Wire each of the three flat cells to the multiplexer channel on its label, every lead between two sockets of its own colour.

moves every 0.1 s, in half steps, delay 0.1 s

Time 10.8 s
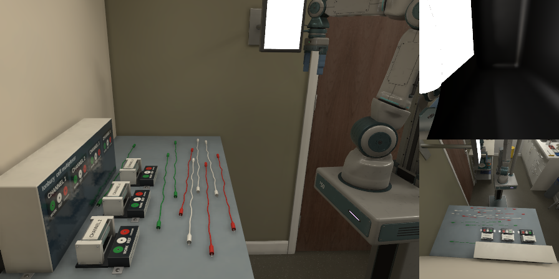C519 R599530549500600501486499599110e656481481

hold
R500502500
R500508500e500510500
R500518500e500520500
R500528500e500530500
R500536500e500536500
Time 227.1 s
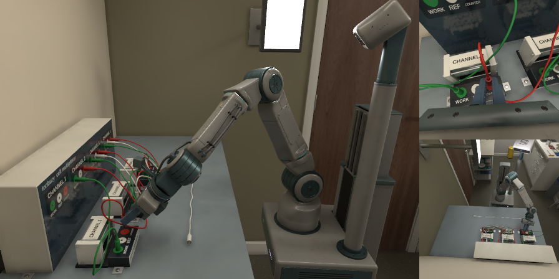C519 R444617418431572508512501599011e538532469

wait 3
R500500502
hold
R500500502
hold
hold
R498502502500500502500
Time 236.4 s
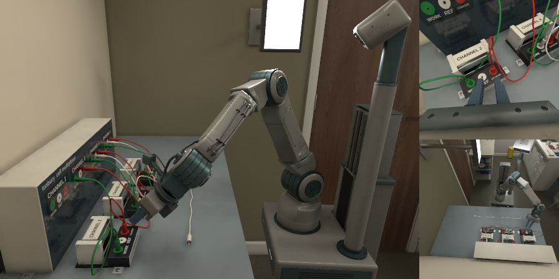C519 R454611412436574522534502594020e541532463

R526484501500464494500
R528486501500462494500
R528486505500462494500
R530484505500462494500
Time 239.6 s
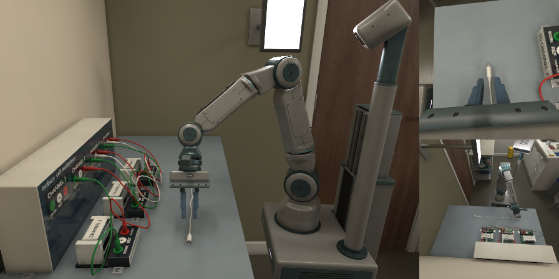C519 R487620427502588453400500496020e556525486

R501544476
R501542478
R501534484
R500524490500500500496
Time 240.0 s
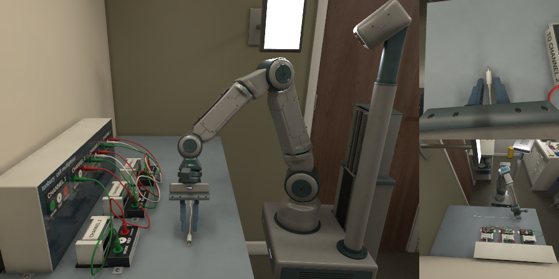C519 R487629422502588453400500496020e549527486

R500514494
R500508496
hold
hold
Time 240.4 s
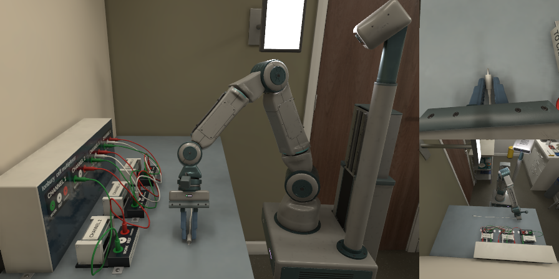C519 R487632420502588453400500496016e545528486

R500498500500500500484
hold
hold
hold
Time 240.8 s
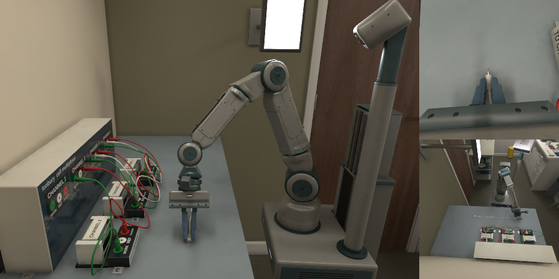C519 R487632420502588453400500496011e546528486

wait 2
R500496500
R496482502
R490468502
R486456502
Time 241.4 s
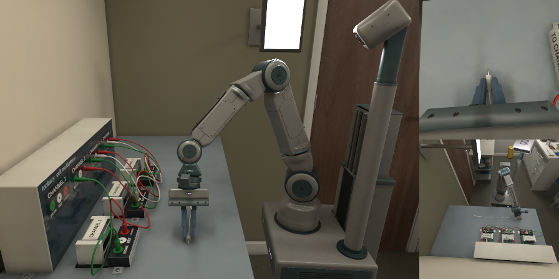C519 R486630420502588453400500496011e546528486

R486450502
R492466502
hold
R500500500
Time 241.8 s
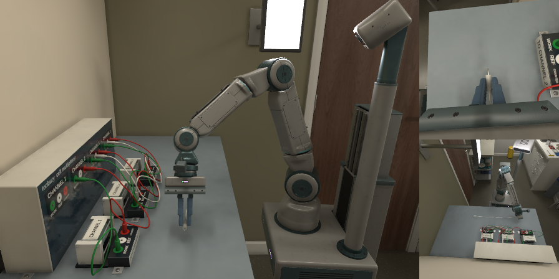C519 R484622421502588453400500496011e550526485

hold
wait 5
R498482498500510500500
R496462500500520500500
R494442500500528502500
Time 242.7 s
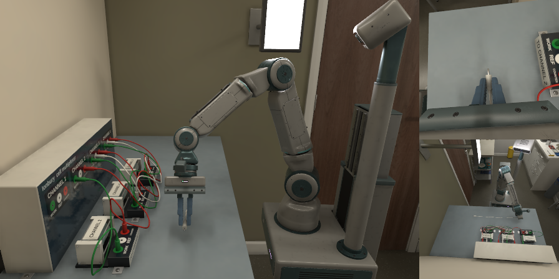C519 R484622421502588453400501496011e551526485

R488434502500534502500
R480430507500538500500
R470430511500538500500
R458436515500538500500
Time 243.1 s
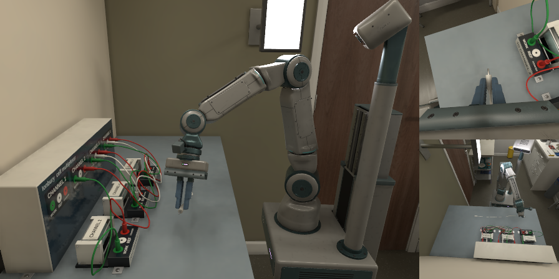C519 R481607421489588454403500523011e563523482

R449444518500538500500
R441454520500540500500
R435462522500540500500
R431472524500538500500
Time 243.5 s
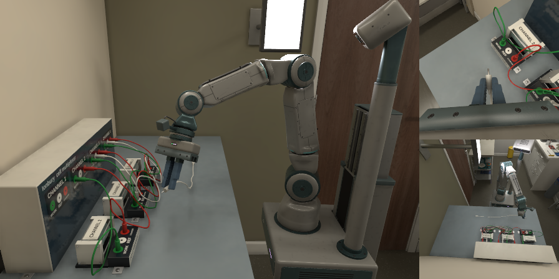C519 R471595425477588459413500549011e564523481

R429480528500538500500
R427490528500540500500
R427494528502540500500
R427496528502540500500
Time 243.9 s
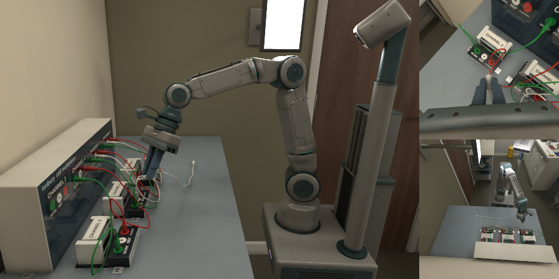C519 R456590431467589468431501572011e556524482

R427494528500540502500
R427490528500540502500
R429486528500538500500
R429488526500538500500
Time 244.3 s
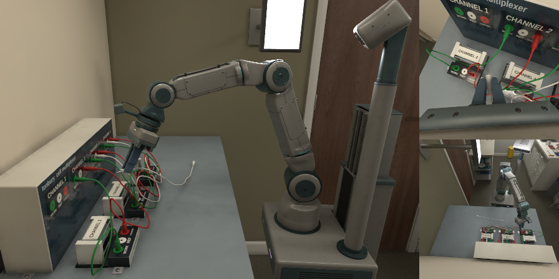C519 R440589437459589479455500589011e546528481

R429494524500540500500
R431512516500538500500
R436530510500534502500
R446540506500524502500
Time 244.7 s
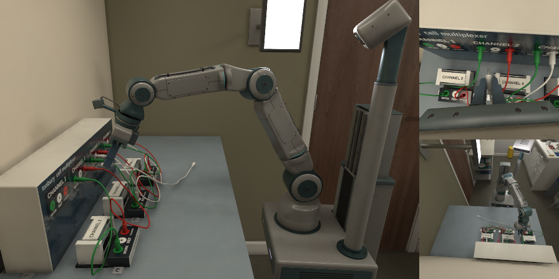C519 R426588442456589490479500598011e534534478

R460538501500514502500
R478522501
R494506500
R502498500500500500500
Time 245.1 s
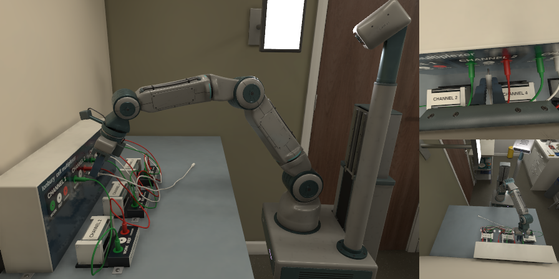C519 R416596443454589497495500600011e526539474

hold
R500500500
hold
R496500502
R492500502
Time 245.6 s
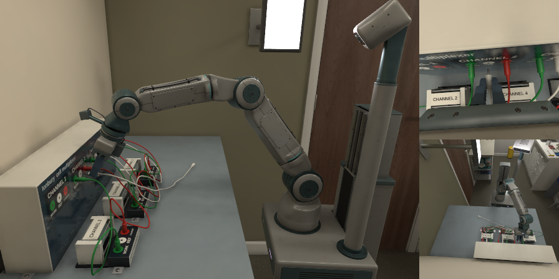C519 R416596443454589497495500600011e526539474

R490500502500502500500
R490500500
R488498500
R488500500
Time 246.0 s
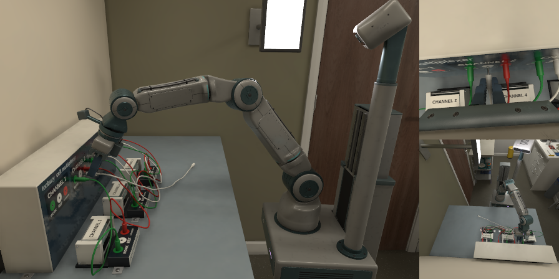C519 R414596443454589498496500600011e524540474

R488500498
R488500498
R486500498
R484500499
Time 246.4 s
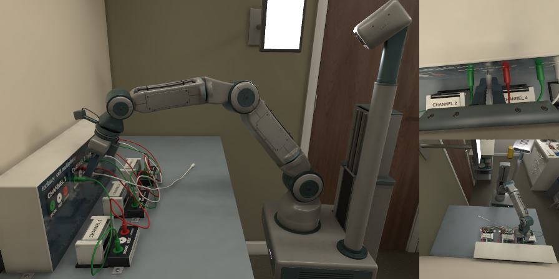C519 R412596443455589498496500600011e522542474

R484500499
R480500499
R478500499500498502500
R474500499
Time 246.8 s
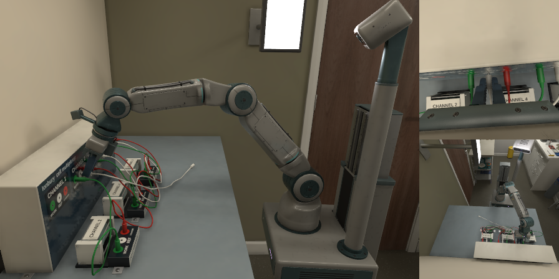C519 R410596443456590498496500600011e519544473

R476502497500500502500
R474502497
R498504500500500502500
hold
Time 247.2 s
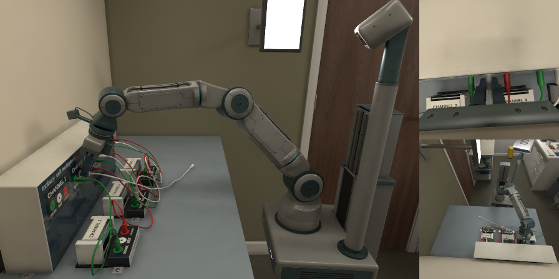C519 R409596443458591499496499600011e516547472

hold
R498504500500500498500
hold
hold
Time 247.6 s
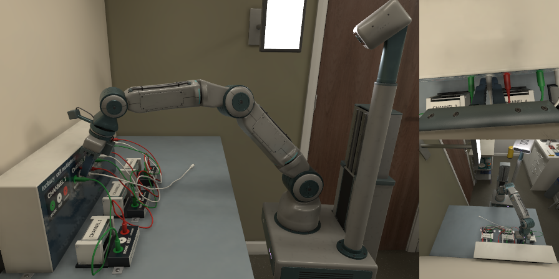C519 R409596443457590498495500600011e518545473

R500504500
hold
hold
R502504500500500500510
hold
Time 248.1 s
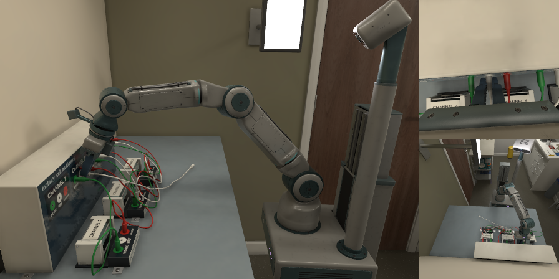C519 R409596443457590498495500600011e518545473

hold
hold
R504492502500498498500
R516476501500498496500
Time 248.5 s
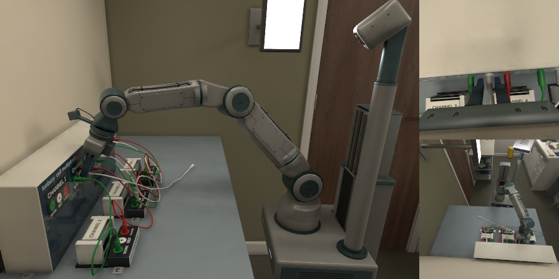C519 R409596443457590498495500600021e518545473

R532462509500494494500
R551458522502486486500
R561468542503478478500
R562488558505474474500
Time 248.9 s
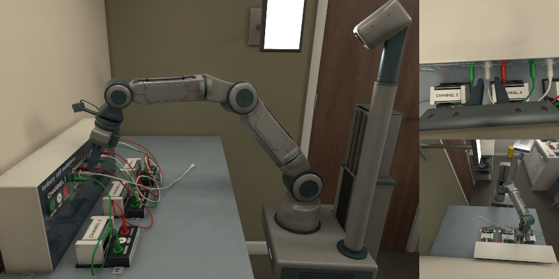C519 R414591444461592497492500600021e522542475

R562504568505474472500
R558514572507474472500
R557516576509472472500
R557514576511472472500
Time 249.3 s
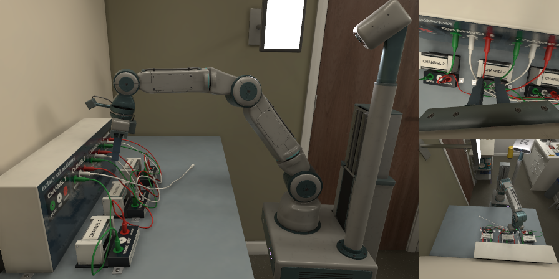C519 R429589459482598495471500596021e525539483

R557508576511474472500
R557506576513474474500
R555504578515472475500
R555500580515472475500
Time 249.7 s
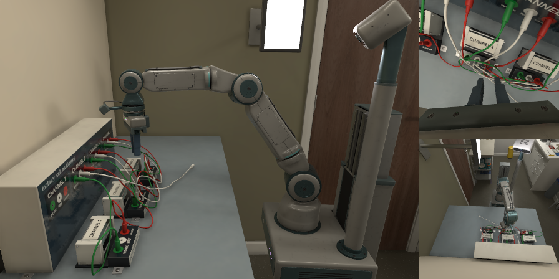C519 R441591475502600501452500588021e527538488

R555500580517474475500
R553504580517474477500
R553508578519474479500
R553512578519474479500
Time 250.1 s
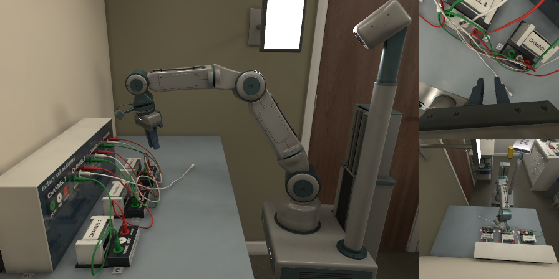C519 R451591490516598513437500577021e531536491

R551518578521474479500
R547526579523472481500
R544532575523472483500
R544536571524474485500
